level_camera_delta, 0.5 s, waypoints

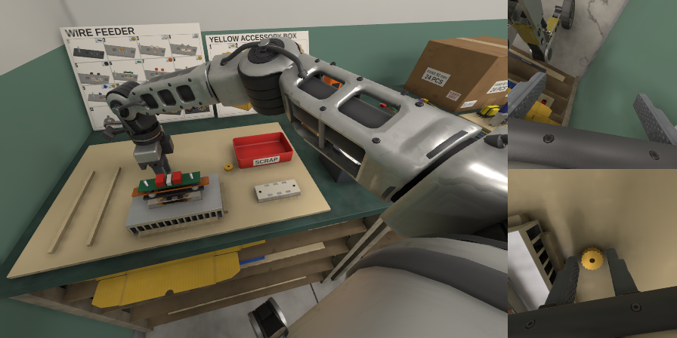R -244 377 361, 0 100 0, -23 0 97, 36. L -313 163 -289, 0 100 0, -86 0 -51, 110. Base. Head -30 45. Camera 409, 0 70 71, 100 0 0

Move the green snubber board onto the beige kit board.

R506403491500500500506 L500500500
